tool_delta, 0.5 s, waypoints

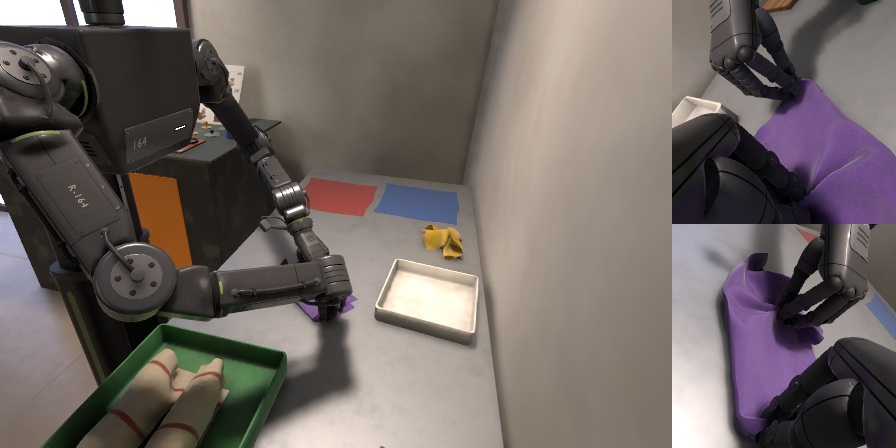R -12 558 625, 0 100 5, 1 -5 100, 0, tips 12 31 106, 19 42 105, 2 40 106, -11 38 102, -24 40 92. L -49 556 745, 2 100 -3, -64 4 77, 0, tips 12 -28 105, 19 -40 105, 5 -41 106, -11 -40 103, -24 -41 92. Base. Camera 1383, 1 48 88, 100 -3 0

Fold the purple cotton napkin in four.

R500500500500500500500t504530486i498485493m503491495r500501500l500501500 L500501500500500500544t500518499i499472500m498473498r500472499l499473501 B501500500
